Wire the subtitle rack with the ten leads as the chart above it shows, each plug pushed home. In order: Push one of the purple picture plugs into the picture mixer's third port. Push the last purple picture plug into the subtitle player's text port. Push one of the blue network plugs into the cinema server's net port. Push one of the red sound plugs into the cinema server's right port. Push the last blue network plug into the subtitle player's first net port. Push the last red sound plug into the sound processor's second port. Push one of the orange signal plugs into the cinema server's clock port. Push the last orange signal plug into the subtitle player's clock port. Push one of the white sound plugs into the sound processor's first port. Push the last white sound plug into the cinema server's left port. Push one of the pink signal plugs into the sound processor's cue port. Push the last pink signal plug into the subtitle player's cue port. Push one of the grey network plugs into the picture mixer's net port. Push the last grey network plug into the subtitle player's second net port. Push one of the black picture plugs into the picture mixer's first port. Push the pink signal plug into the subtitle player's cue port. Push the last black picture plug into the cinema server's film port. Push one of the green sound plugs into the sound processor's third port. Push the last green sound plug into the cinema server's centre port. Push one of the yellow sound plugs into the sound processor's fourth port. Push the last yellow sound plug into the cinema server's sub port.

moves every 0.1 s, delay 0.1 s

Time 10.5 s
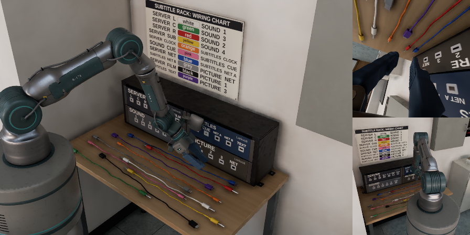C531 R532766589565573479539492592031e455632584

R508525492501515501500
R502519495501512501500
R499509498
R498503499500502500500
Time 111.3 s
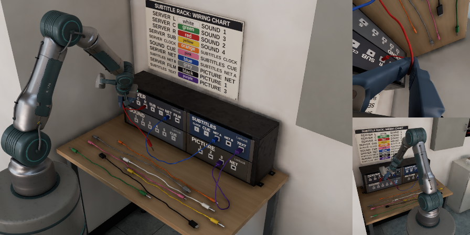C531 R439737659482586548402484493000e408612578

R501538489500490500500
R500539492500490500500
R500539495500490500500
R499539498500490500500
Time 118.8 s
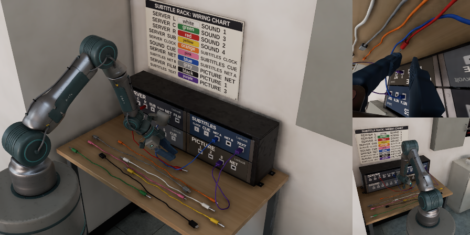C531 R499775622568574501514486598024e429639595

hold
hold
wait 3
R505502496499504495500
R511507493498508491500
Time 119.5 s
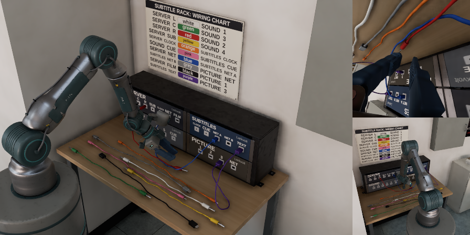C531 R499775621568573501514486598024e430640596

R513514493497511488500
R511517494497512487500
R505518495497511487500
R501517496497510488500
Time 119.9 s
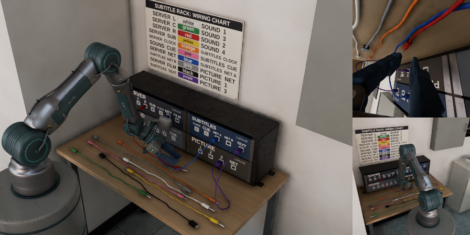C531 R504782619578561487526486595024e432653605

R499516497498506492500
R499516499
R499511499
R499506499
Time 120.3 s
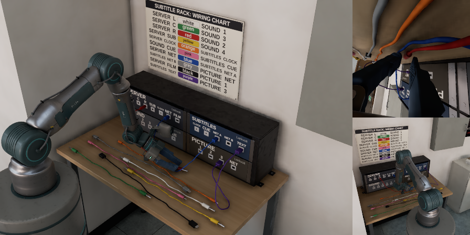C531 R504788618582553480532486594023e432662609

R499504500501500500485
hold
R499504500
hold
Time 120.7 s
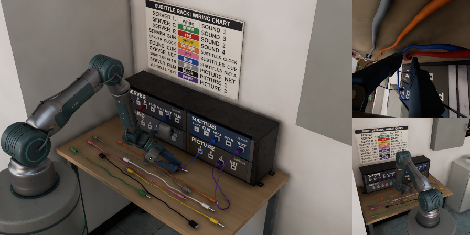C531 R504789618582553480532486594013e432663609

hold
R499502501501500501495
hold
hold
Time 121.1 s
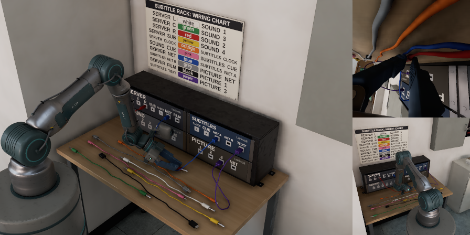C531 R504789618582554480532486594013e432663609

R498494500
R498488499
R498485498
R497487497
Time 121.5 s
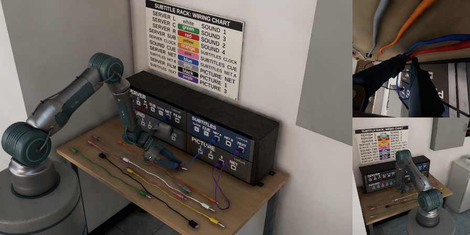C531 R504786618582554480532486594012e432660608

R498492498
hold
hold
hold
hold
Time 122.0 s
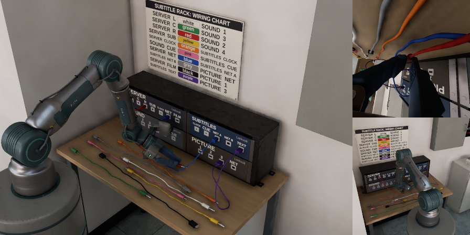C531 R504784618582554480532486594012e431658608

hold
R490492495500493499500
R480484490500487499500
R465476488500482500500
R457472491500481500500
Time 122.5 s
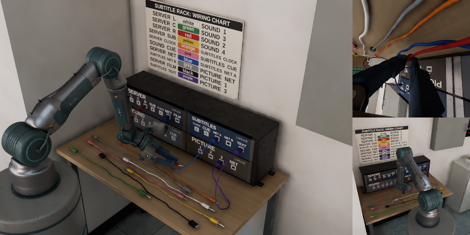C531 R497779615584554493517485597012e429651605

R451473502499480500500
R450476514499481500500
R451482528500481500500
R454487537500480500500
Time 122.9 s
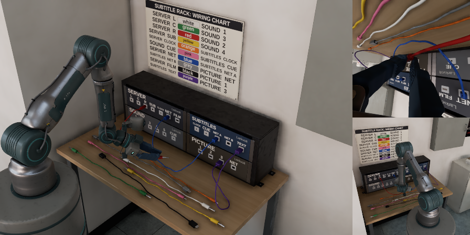C531 R477770619583554516490486599012e419640604

R458493544500480500500
R461496548500480500500
R464500551501480500500
R466502553501479500500
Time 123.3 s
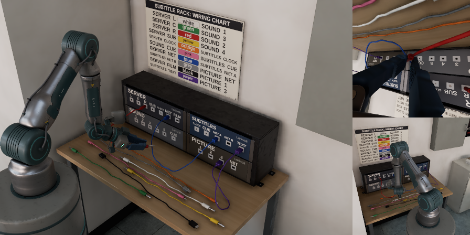C531 R461768638575554538464486592012e409638609

R468505554500479500500
R470506554500479500500
R473509555500479500500
R477511556501479500500
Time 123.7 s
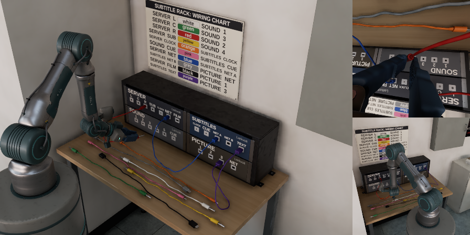C531 R449771660562554557440486579012e404641614

R484513557500479501500
R491513556500480501500
R501511546500482501500
R507507532501486500500
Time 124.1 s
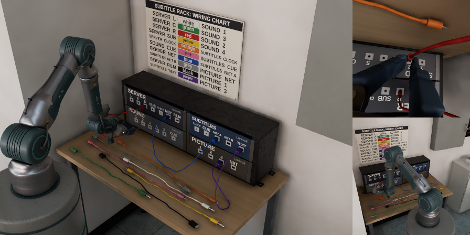C531 R445777681545554571421486560012e407648617

R508502516501492500500
hold
R501499501500499500500
R500499500
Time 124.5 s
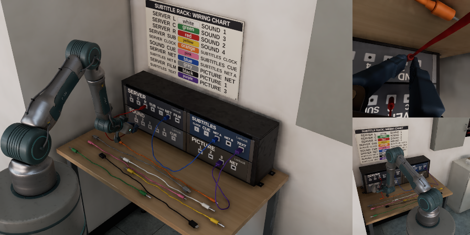C531 R446778685539554575417485554012e411650616

hold
hold
hold
R501497501
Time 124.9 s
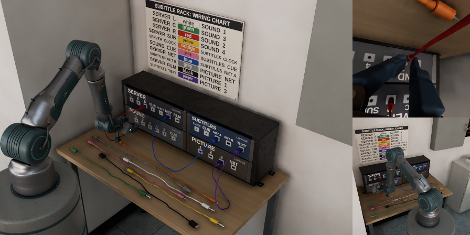C531 R447778685539554575417485554012e411650616

R502497502
R503497504
R503498504
R504498504
